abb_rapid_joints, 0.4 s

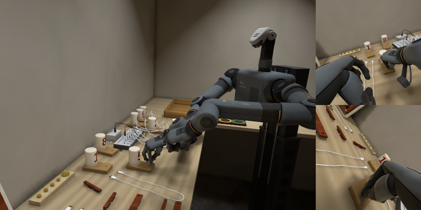R joints 58 3 -65 58 6 -74 72, 680 80 53, 16 -19 -97, 98 -4 17, 0, tips 12 41 124, 23 43 122, 6 58 127, -14 43 56. L joints 50 79 -48 100 104 -50 11, 613 252 185, -16 -35 -92, -92 39 1, 9, tips 17 -28 107, 26 -64 109, 6 -44 75, -13 -40 66. Torso joints 694. Base. Camera 924 1081 607, -25 -93 -26, -97 26 3
T_ROB_R: MoveAbsJ [58.4,3.2,-64.8,58.2,6.3,-74.2,71.7], vmax, fine, tool0;
T_ROB_R: g_MoveTo 0.0;
T_ROB_R: Set_thumb [12.1,41.1,123.9];
T_ROB_R: Set_index [23.1,42.8,122.1];
T_ROB_R: Set_middle [5.6,57.9,126.7];
T_ROB_R: Set_ring [-13.6,43.4,56.3];
T_ROB_L: MoveAbsJ [49.8,78.7,-48.4,100.5,103.7,-49.6,10.8], vmax, fine, tool0;
T_ROB_L: g_MoveTo 9.0;
T_ROB_L: Set_thumb [17.4,-28.3,107.3];
T_ROB_L: Set_index [25.5,-64.0,108.7];
T_ROB_L: Set_middle [5.6,-43.5,74.9];
T_ROB_L: Set_ring [-13.1,-40.4,66.3];
Set_torso [693.6];
Set_base [0.0,0.0,0.0];

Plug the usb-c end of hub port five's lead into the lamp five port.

T_ROB_R: MoveAbsJ [58.2,1.8,-65.7,54.3,6.4,-71.5,72.4], vmax, fine, tool0;
T_ROB_R: Set_thumb [22.1,78.9,103.9];
T_ROB_R: Set_index [22.1,30.4,115.2];
T_ROB_R: Set_middle [5.6,33.9,113.2];
T_ROB_R: Set_ring [-13.5,43.5,56.3];
T_ROB_L: MoveAbsJ [50.2,77.8,-48.5,99.3,103.7,-50.0,10.4], vmax, fine, tool0;
T_ROB_L: g_MoveTo 8.9;
T_ROB_L: Set_thumb [17.3,-28.5,107.3];
T_ROB_L: Set_index [25.4,-64.0,108.7];
T_ROB_L: Set_middle [5.6,-43.5,75.0];
T_ROB_L: Set_ring [-13.3,-40.4,65.6];
